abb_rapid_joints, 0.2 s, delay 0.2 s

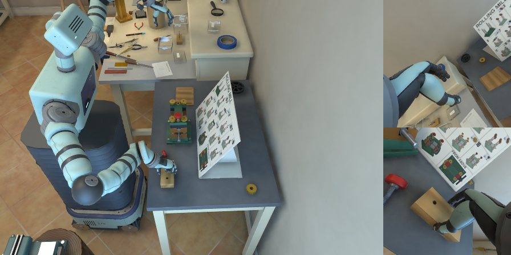R joints 70 76 -86 129 48 -69 107, 452 -229 29, 0 0 -100, 100 7 0, 34, tips 13 8 105, 13 71 105, 6 37 53. L joints 114 118 -70 123 128 -100 74, 397 392 383, 0 0 -100, -98 -18 0, 48, tips 13 -9 104, 17 -69 106, 4 -70 105. Torso joints 204. Base. Camera 585 -910 1113, -3 66 -75, 100 4 0
T_ROB_R: MoveAbsJ [69.8,76.3,-86.0,128.8,47.9,-68.9,106.7], vmax, fine, tool0;
T_ROB_R: g_MoveTo 33.8;
T_ROB_R: Set_thumb [13.0,7.8,104.6];
T_ROB_R: Set_index [12.9,70.8,105.4];
T_ROB_R: Set_middle [5.6,37.5,53.5];
T_ROB_L: MoveAbsJ [113.6,117.9,-70.4,122.9,127.9,-100.1,73.7], vmax, fine, tool0;
T_ROB_L: g_MoveTo 48.4;
T_ROB_L: Set_thumb [12.7,-8.6,104.4];
T_ROB_L: Set_index [17.3,-69.4,105.6];
T_ROB_L: Set_middle [3.7,-69.8,105.2];
Set_torso [204.0];
Set_base [0.0,0.0,0.0];

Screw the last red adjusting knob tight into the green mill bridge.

T_ROB_R: MoveAbsJ [69.7,76.6,-86.0,128.5,47.7,-68.2,106.2], vmax, fine, tool0;
T_ROB_R: g_MoveTo 38.5;
T_ROB_R: Set_thumb [12.9,3.9,104.6];
T_ROB_R: Set_index [12.6,74.2,105.4];
T_ROB_R: Set_middle [5.6,37.5,53.2];
T_ROB_L: MoveAbsJ [113.6,117.9,-70.4,122.9,127.8,-100.1,73.7], vmax, fine, tool0;
T_ROB_L: g_MoveTo 48.5;
T_ROB_L: Set_thumb [12.8,-8.7,104.4];
T_ROB_L: Set_middle [3.7,-69.9,105.2];
Set_base [0.1,-0.2,0.0];
